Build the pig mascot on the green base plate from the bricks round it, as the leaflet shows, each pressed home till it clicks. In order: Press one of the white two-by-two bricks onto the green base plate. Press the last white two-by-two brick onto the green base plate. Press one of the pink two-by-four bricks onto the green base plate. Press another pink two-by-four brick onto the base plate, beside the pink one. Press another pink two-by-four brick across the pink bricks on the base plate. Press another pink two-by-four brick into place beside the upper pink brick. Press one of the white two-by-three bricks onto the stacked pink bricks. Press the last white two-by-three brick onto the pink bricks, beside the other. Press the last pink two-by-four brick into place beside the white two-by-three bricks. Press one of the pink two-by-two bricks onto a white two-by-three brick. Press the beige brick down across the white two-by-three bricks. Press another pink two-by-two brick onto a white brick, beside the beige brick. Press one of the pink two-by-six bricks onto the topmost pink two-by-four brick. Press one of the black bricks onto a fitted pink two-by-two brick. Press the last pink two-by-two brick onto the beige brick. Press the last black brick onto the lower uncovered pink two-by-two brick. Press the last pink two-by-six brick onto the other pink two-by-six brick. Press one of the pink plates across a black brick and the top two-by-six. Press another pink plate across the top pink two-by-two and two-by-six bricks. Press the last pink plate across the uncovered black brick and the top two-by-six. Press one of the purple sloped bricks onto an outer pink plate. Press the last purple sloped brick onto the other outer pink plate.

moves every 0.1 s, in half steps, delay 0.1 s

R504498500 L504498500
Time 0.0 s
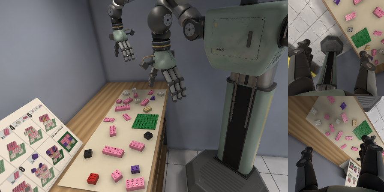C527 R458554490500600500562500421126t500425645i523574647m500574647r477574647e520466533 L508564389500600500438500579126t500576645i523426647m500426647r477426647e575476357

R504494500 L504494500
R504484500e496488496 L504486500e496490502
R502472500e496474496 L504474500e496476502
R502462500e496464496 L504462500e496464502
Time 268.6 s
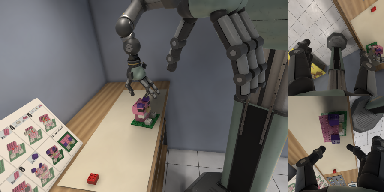C527 R480586433501600499592499461060t500460645i523595635m500538647r477596635e494488500 L521523319500600500437500578126t500576645i523426647m500426647r477426647e585431284

R502436500t500487500m500512500
R502456498t500487500m500512500
R502472498t500487500m500512500r500501499e496484498 Le498500500
Rt500487500m500512500
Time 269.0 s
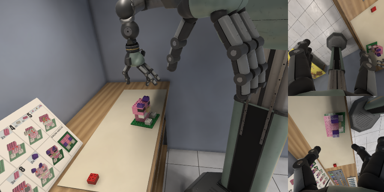C527 R480572433500600500592500461088t500446645i523602630m500552647r477602630e496486502 L521523319500600500437500578126t500576645i523426647m500426647r477426647e585431284

R504494500t500489500m500512500
Rt500487500m500511500
R504498500t500489500m500511500
Rt500493500
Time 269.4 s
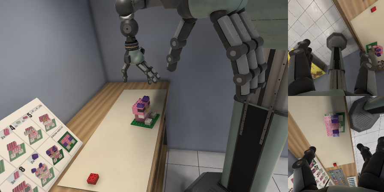C527 R480570433500600500592500461117t500432645i523602629m500567647r477602629e495484502 L521523319500600500437500578126t500576645i523426647m500426647r477426647e585431284

Rt500496500
hold
hold
hold
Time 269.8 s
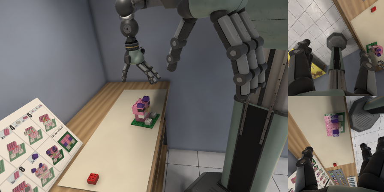C527 R480570433500600500592500461126t500425645i523602629m500574647r477602629e495484502 L521523319500600500437500578126t500576645i523426647m500426647r477426647e585431284

hold
hold
hold
hold
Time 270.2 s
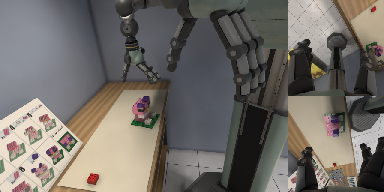C527 R480570433500600500592500461126t500424645i523602629m500574647r477602629e495484502 L521523319500600500437500578126t500576645i523426647m500426647r477426647e585431284

hold
hold
hold
hold
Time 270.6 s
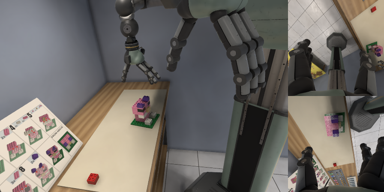C527 R480570433500600500592500461126t500424645i523602629m500574647r477602629e495484502 L521523319500600500437500578126t500576645i523426647m500426647r477426647e585431284

done
